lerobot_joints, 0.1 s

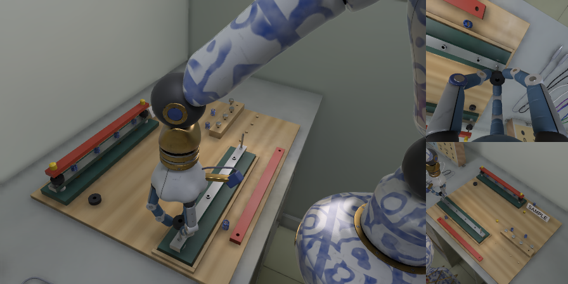R joints -29 22 -4 113 3 45 -60, 432 179 107, 0 0 -100, 12 99 0, 22, tips 0 -19 146, 17 9 146, -16 10 146. Torso joints 545. Base. Camera 246 485 564, 32 -73 -61, -89 -44 6
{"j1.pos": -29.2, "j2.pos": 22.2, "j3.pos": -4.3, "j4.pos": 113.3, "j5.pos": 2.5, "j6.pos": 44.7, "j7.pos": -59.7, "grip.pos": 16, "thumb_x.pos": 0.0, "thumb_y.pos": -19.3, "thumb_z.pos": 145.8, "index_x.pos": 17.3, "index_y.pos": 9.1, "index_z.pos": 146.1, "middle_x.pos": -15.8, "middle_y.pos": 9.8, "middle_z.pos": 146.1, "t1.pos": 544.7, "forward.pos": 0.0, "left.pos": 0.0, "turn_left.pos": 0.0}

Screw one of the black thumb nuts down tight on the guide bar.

{"j1.pos": -23.3, "j2.pos": 23.2, "j3.pos": 2.7, "j4.pos": 113.9, "j5.pos": -1.3, "j6.pos": 42.9, "j7.pos": -85.5, "grip.pos": 5, "thumb_x.pos": 0.0, "thumb_y.pos": -11.7, "thumb_z.pos": 142.2, "index_x.pos": 6.4, "index_y.pos": 3.2, "index_z.pos": 140.5, "middle_x.pos": -5.3, "middle_y.pos": 5.2, "middle_z.pos": 141.1, "t1.pos": 544.7, "forward.pos": 0.0, "left.pos": 0.0, "turn_left.pos": 0.0}
